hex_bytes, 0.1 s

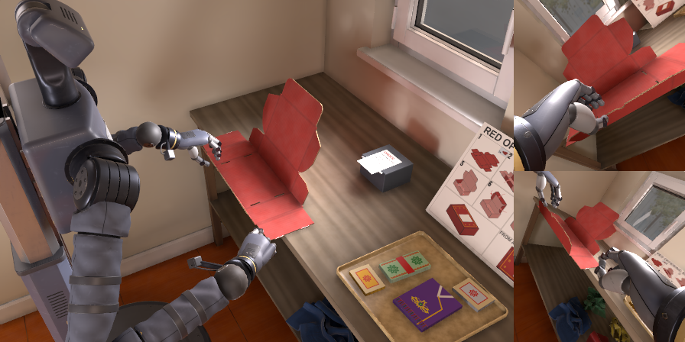R -43 961 848, 14 88 45, 36 -47 81, 0, tips 33 78 95, 29 110 122, 5 40 64, -10 37 59, -22 37 55. L -186 950 1238, 34 93 15, -84 37 -39, 22, tips 16 -30 123, 21 -66 125, 4 -68 125, -12 -68 122, -28 -70 109. Base. Camera 1808, -3 63 78, 100 5 0

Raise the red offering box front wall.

800800800800800800FFF8008008008008008008008008008008008008008008007F97F78A8800800800C6A7F887A8228007BE81A8007DC819800800800800800800800800800
